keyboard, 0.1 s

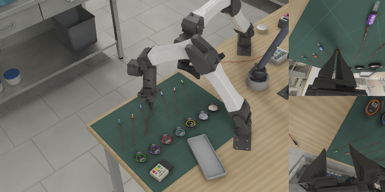R 168 1094 1268, -4 100 2, -20 1 -98, 70. L -54 1169 1143, -7 92 -39, 98 0 -19, 7. Camera 1187, -5 69 72, 100 7 0

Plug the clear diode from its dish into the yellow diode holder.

R> a2 f4 s9 k1 q2 j2 x5 L> d2 r8 w11 i2 e1 j1 x3
